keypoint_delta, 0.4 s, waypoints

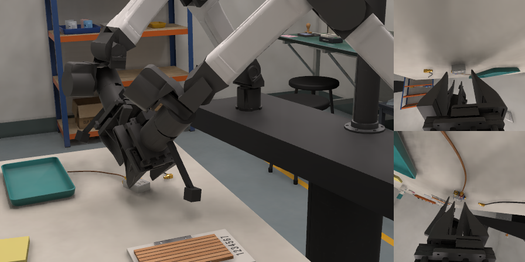R -155 367 1031, 39 63 -67, 70 27 66, 20. L -113 385 967, -52 65 55, -73 -1 -68, 53. Camera 410, -1 29 96, 100 2 0

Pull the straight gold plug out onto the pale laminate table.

R501512496502501502502500502 L500508500499499499499499499
